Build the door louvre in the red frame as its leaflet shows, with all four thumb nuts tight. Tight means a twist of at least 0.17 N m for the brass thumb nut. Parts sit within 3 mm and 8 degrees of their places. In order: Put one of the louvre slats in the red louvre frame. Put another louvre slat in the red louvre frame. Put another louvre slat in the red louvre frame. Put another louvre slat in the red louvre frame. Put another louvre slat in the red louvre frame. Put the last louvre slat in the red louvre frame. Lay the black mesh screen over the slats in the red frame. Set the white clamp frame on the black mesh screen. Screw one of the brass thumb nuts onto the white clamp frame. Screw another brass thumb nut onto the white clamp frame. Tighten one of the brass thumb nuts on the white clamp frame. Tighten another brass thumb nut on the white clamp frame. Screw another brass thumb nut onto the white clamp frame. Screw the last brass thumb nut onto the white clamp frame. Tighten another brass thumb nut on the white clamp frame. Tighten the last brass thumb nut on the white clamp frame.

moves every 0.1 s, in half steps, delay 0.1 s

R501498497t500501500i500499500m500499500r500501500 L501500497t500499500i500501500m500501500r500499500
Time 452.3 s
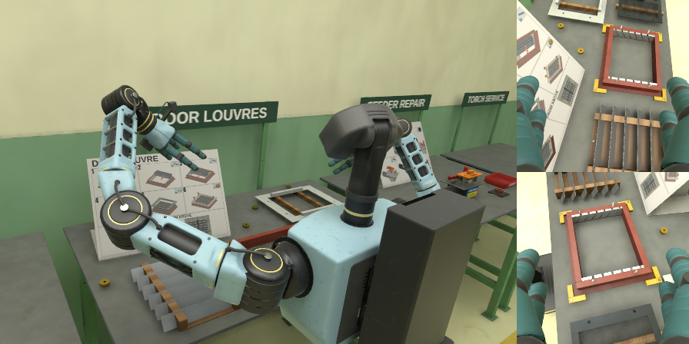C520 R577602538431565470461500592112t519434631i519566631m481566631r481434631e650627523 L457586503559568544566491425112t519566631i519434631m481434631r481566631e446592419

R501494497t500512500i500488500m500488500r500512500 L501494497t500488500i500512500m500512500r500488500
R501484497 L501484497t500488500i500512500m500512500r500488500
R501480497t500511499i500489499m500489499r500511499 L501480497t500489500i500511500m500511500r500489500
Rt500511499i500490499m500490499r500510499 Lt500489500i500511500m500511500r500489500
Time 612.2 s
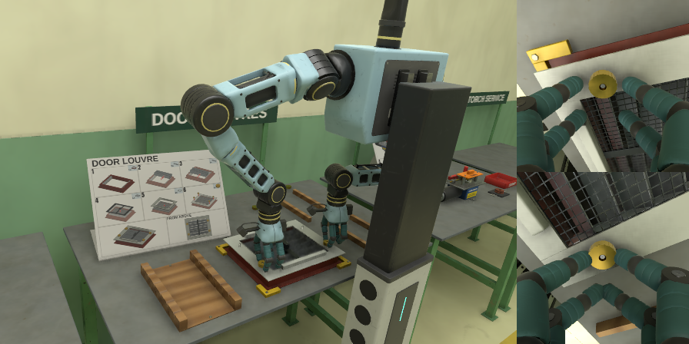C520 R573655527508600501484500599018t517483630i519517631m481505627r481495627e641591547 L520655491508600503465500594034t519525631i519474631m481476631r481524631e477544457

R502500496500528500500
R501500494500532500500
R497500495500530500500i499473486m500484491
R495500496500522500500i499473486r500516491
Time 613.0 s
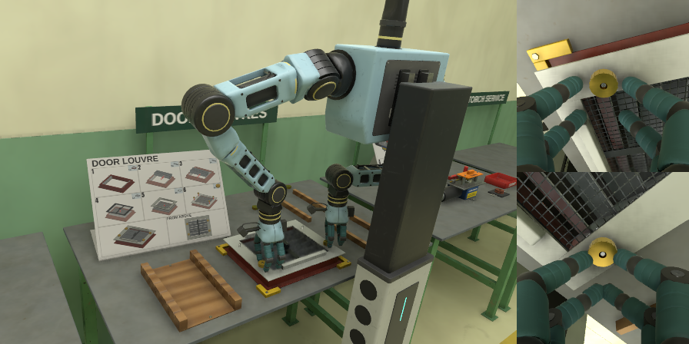C520 R574656526509600500504500600016t518484630i519516630m481505627r481495627e642590544 L521655491508600503465500594034t519525631i519475631m481476631r481524631e477544457

Ri498473486
Ri498473486
Rt501512496i498479490m500488493r500512493 L500498500t500502500i500499500m500498500r500502500
Rt500504499i499493498m500496498r500504498 L500488500
Rt500499500i500501500m500501500r500499500 L499474503m500498500
Rt500497500i500503500m500503500r500497500 L498454508500498500500
Rt501495500i500504500m500505500r500495500 L498442518502494499500
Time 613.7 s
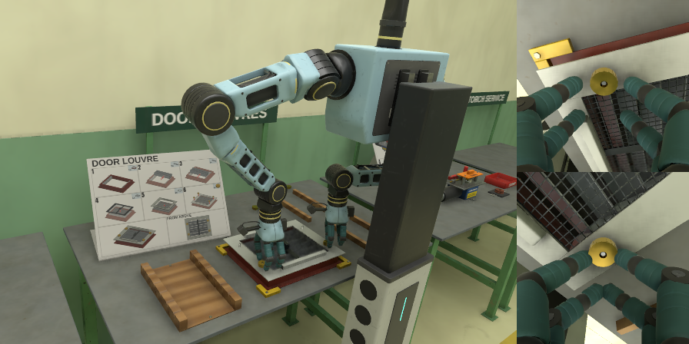C520 R573656526509600500504500600021t517482630i519519631m481507628r481493628e642590544 L521652491508600503465500593037t519527631i519474631m481474631r481526631e477541456

Rt501492500i500506500m500513502r500487502 L496448548505482497500
Rt501493501i500507500m500514503r500487503 L493464579511470495500
Rt500498501i500507501m500512503r500489503 L490482612514460493500
R502498503t500498501i500508501m500509502r500491502 L488494630516452492500
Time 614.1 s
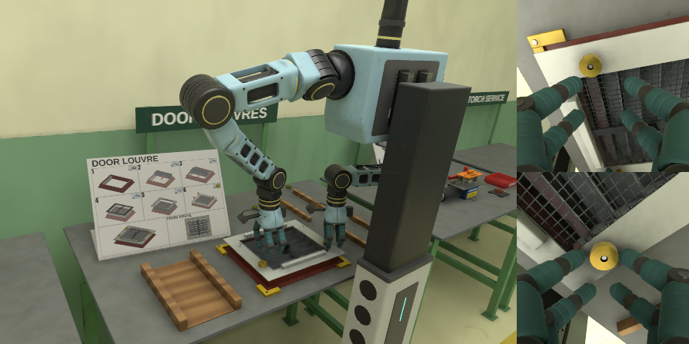C520 R573656526509600500504500600034t518475631i519524631m481519630r481482630e642590544 L520646499509599507455498589037t519527631i519474631m481474631r481526631e477539455

R501488502m500506501 L487502640518450491500
R502474503i500505500r500496500 L487504643518448491500
R499454510500496500500i500499500 L487506643519446490500e487544567
R498442523503490498500i500496500 L487506643519446490500
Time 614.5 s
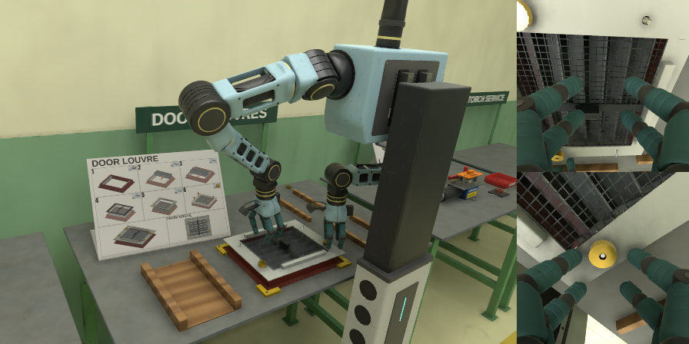C520 R573652526509600499504500600041t518474631i519531631m481526631r481474631e642590544 L517646523511597520430493571037t519527631i519474631m481474631r481526631e474546465

R490450554508474497500r500499500 L489506642519446490500
R484466588513458494500 L487504643519448492500
R479486617516444492500 L489504642519448492500
R475496632518436491500e465516593 L488506645519446492500
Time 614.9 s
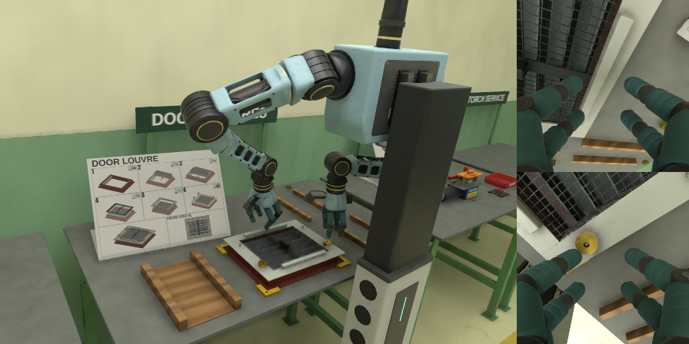C520 R571646537510599506485495599037t518474631i519527631m481526631r481474631e640591550 L515647546508594532412492548037t519527631i519474631m481474631r481526631e474554476

R475502639521432491500e466510601 L488506645521446491500
R474504642521432491500e471504605 L489506642521446491500
R475504644522432490500 L490506641521446491500
R475504644521430491500 L490504641519448492500
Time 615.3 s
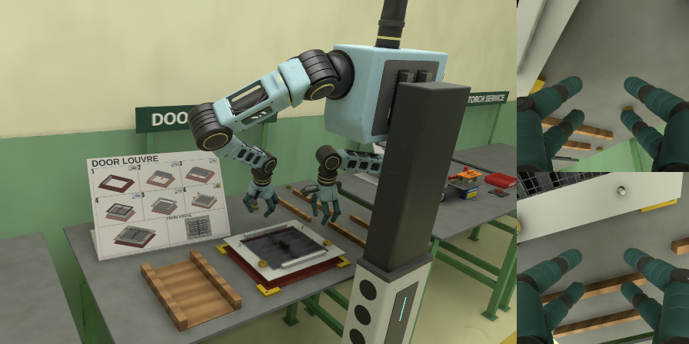C520 R567646557510598519454488588037t518474631i519527631m481526631r481474631e635593566 L513648566503591542403493523037t519527631i519474631m481474631r481526631e478563487

R475504644521430491500 L490506641519448492500
R475504644521430491500 L488508638519448492500
R475504644521432491500 L489516625517454493500
R475504644521430491500 L491524606513462494500
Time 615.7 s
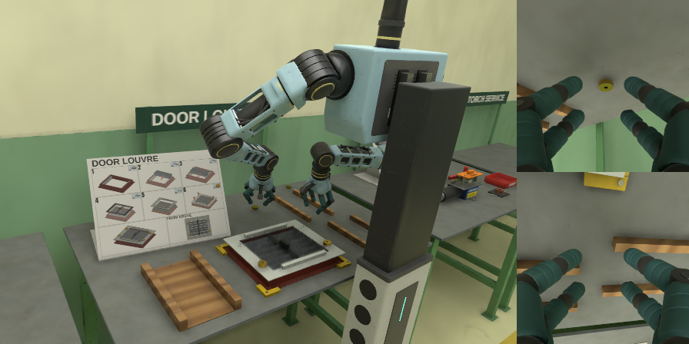C520 R562647583505594534421483559037t518474631i519527631m481526631r481474631e634590581 L511650591494586551400498491037t519527631i519474631m481474631r481526631e486571500

R475504644521430491500 L494536581509476496500
R475504644521430491500e505458588 L493544558506486498500
R475504644521430491500e506454582 L494542535
R475502644521430491500e508452577 L496532519
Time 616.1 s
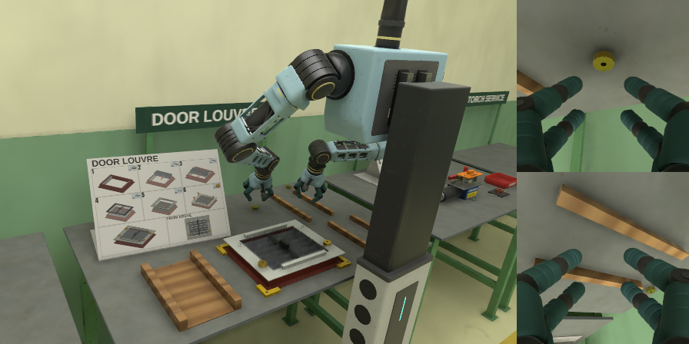C520 R559648603496590543406482528037t518473631i519527631m481526631r481474631e635584595 L510655602490584553402501481037t519527631i519474631m481474631r481526631e493575509

R475502644521430491500e509452568 L498520508
R475502644521430491500e508452562
R474502642521430491500e504452557
R475504644521430491500
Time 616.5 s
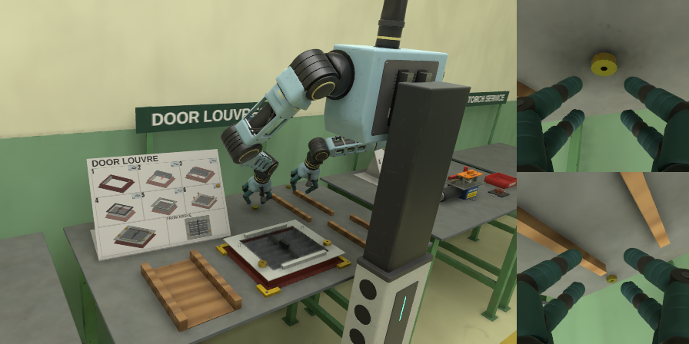C520 R554649629482585549402488484037t518473631i519527631m481526631r481474631e636576605 L510658604490584553402501480037t519527631i519474631m481474631r481526631e495576511

R475504644519430492500
R476506641519432492500
R476510626517440493500
R476520609514450496500
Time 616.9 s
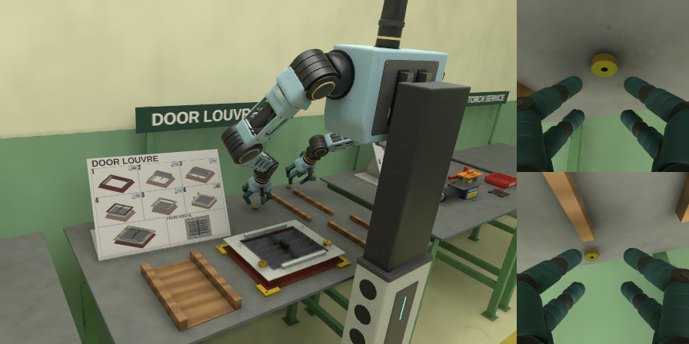C520 R550650651468582548414496449037t518473631i519527631m481526631r481474631e634570612 L510659605490584553402500480037t519527631i519474631m481474631r481526631e495576511

R478532582511466498500
R478542558
R482540534
R487532516
